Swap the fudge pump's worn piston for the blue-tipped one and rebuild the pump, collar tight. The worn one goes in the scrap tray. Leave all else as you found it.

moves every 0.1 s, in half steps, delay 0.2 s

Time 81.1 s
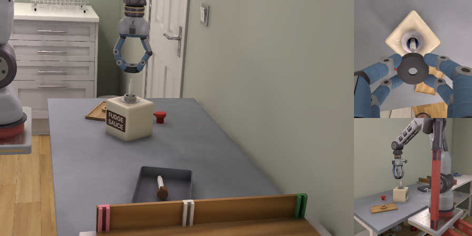C520 R471599641500600499400500495030t519477646i518523646m482523646r482476646e391491615

R500500498
Rt500511496i500483494m500483494r500518493
R501504488t500517493i500475490m500475490r500526489
R502508478t499518493i500474490m500474490r500527489
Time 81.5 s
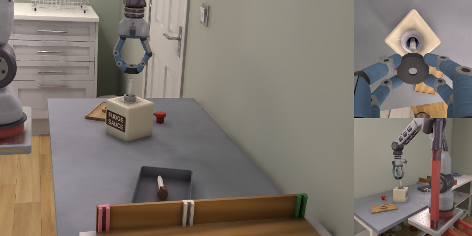C520 R471599640500600500400500494029t519478646i518523646m482523646r482477646e391491615

R500518472i500473489
R500526474m500474489
R501530484
R500530494
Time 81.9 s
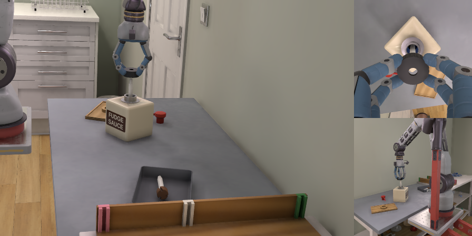C520 R471603635500600500400500494029t519478645i518523646m482523645r482477645e392491615

R500528500
R500526500
R500524500
R500524500
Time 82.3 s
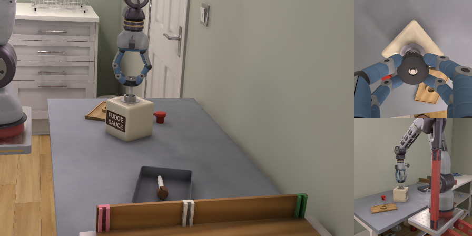C520 R471609635500600500400500494029t519478645i518523646m482523645r482477645e396492616

R500528500
R500530500
R500526500
R500522500
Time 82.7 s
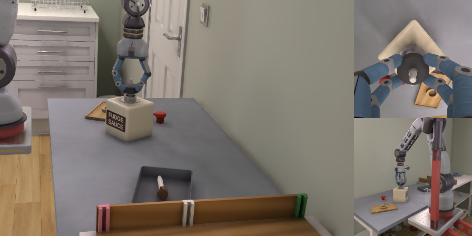C520 R471615635500600500400500494029t519478645i518523646m482523645r482477645e399493616

R500518500
R500516500
hold
R500508500
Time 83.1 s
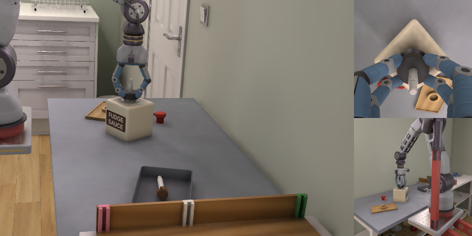C520 R471618635500600500400500494028t519478645i518522645m482523645r482477645e402494617

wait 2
R500508500500526500500
R500508500500556500500
R500508500500580500500
R500508500500596500500
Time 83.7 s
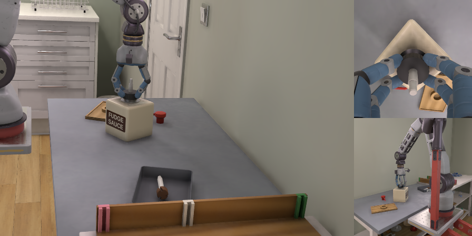C520 R471618635500600500402500521028t519478645i518522645m482523645r482477645e402493617

R500508500502606502500
R500508498502608502500
R500508498500608500500
R500508500500606500500
